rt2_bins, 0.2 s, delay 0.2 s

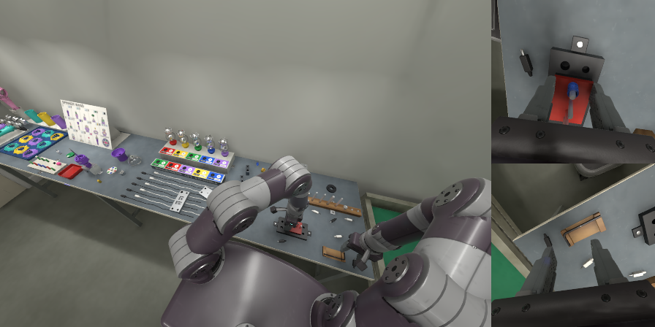R 327 -301 130, 0 1 -100, 18 98 1, 50. L 380 -42 56, 0 0 -100, 99 12 0, 50. Base. Camera 14 29 869, 60 26 -76, 39 -92 0

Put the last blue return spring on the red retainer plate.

0 128 128 128 128 128 128 118 129 131 154 128 129 132 121 128 128 128
